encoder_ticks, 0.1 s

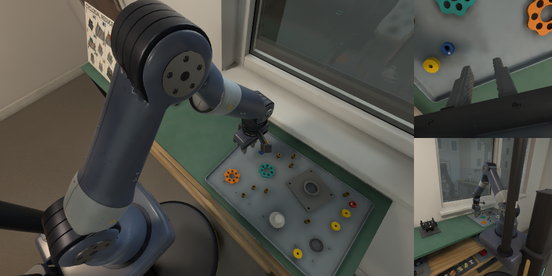R joints 8 51 85 0 44 91, 530 -69 58, 0 0 -100, -99 15 0, 30. Torso joints 557. Base. Camera 219 -229 691, 32 40 -86, 70 -71 -7
2142,2627,3016,2045,2551,3080,30,557,0,0,2048

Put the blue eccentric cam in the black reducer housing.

2162,2646,2955,2045,2589,3321,30,557,0,0,2048
